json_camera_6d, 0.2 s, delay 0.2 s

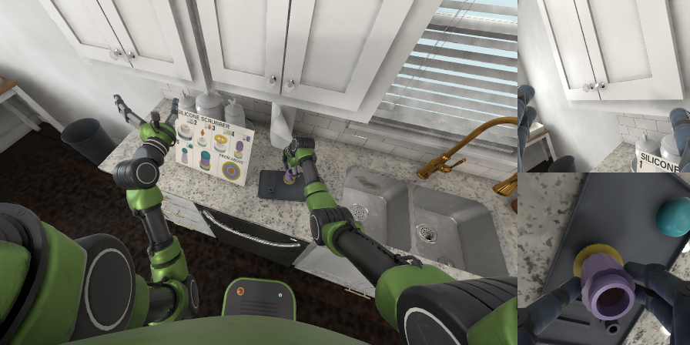R 159 4 999, 7 69 72, 44 62 -64, 38, tips 0 -27 144, 12 27 146, -12 28 146. L -319 -204 583, -39 -87 31, 83 -19 53, 126, tips 0 75 145, 12 -74 147, -12 -74 147. Base. Head 5 57. Camera 1828, 0 -54 -84
{"right": {"position": [0.159, 0.004, 0.999], "rotation": [0.893, -0.367, 0.261, 0.444, 0.624, -0.642], "gripper": 0.038, "thumb": [0.000, -0.027, 0.144], "index": [0.012, 0.027, 0.146], "middle": [-0.012, 0.028, 0.146]}, "left": {"position": [-0.319, -0.204, 0.583], "rotation": [0.398, -0.459, -0.794, 0.830, -0.189, 0.525], "gripper": 0.126, "thumb": [0.000, 0.075, 0.145], "index": [0.012, -0.074, 0.147], "middle": [-0.012, -0.074, 0.147]}, "base": [0.000, 0.000, 0.000], "head": [0.085, 0.996]}

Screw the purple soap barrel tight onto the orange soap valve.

{"right": {"position": [0.160, 0.007, 1.003], "rotation": [0.936, -0.284, 0.206, 0.347, 0.658, -0.668], "gripper": 0.023, "thumb": [0.000, 0.000, 0.134], "index": [0.012, 0.004, 0.139], "middle": [-0.012, 0.003, 0.138]}, "left": {"position": [-0.319, -0.204, 0.584], "rotation": [0.398, -0.459, -0.794, 0.830, -0.189, 0.525], "gripper": 0.126, "thumb": [0.000, 0.075, 0.145], "index": [0.012, -0.074, 0.147], "middle": [-0.012, -0.074, 0.147]}, "base": [0.000, 0.000, 0.000], "head": [0.085, 0.996]}
